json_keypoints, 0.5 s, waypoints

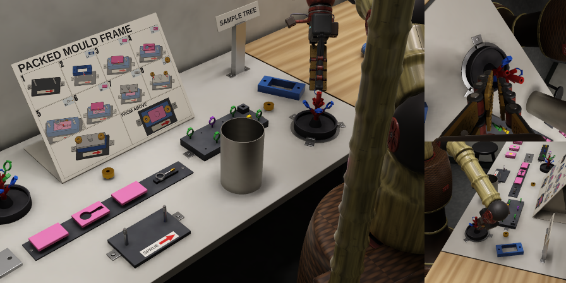R 627 -262 908, -53 34 -78, -66 41 63, 7. Camera -471 653 1739, 71 -38 -59, -48 -88 -1
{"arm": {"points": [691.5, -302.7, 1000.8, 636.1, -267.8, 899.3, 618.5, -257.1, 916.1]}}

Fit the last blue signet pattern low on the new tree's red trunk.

{"arm": {"points": [691.1, -299.4, 1000.7, 633.9, -263.7, 900.9, 620.4, -255.8, 913.4]}}
